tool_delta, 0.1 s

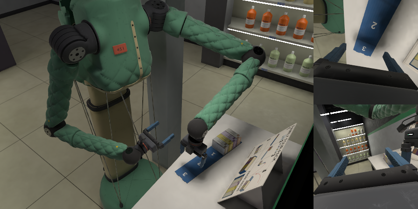R 5 906 951, 77 -21 60, 62 0 -79, 110. L 136 987 833, -6 100 6, 72 9 -68, 109. Base. Camera 1937, -2 62 79, 100 4 0

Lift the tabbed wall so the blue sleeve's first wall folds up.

R500500500500500500500 L472496521493501510500 B500500500
